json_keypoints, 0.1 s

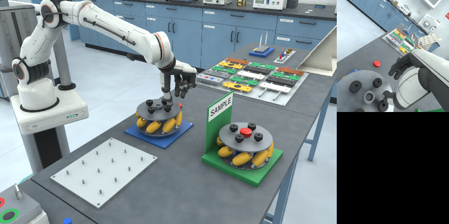R 552 428 120, -6 9 -99, -46 88 10, 49, tips 24 33 176, 34 104 178, 9 104 177, -14 57 94, -31 55 85. Camera 1399 -118 616, -75 45 -48, 53 85 -2
{"arm": {"points": [558.9, 418.2, 239.6, 568.1, 397.9, 116.6, 535.9, 459.1, 123.7], "thumb": [23.9, 33.5, 175.6], "index": [33.9, 104.4, 177.8], "middle": [9.2, 104.1, 177.5], "ring": [-14.2, 57.3, 94.0], "little": [-30.5, 55.2, 84.8]}}

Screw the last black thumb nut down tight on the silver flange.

{"arm": {"points": [575.6, 416.1, 238.2, 586.6, 393.9, 115.0, 551.9, 459.9, 122.8], "thumb": [20.9, 27.5, 176.6], "middle": [8.7, 103.3, 177.5], "ring": [-14.2, 57.3, 93.6], "little": [-29.8, 55.4, 84.1]}}
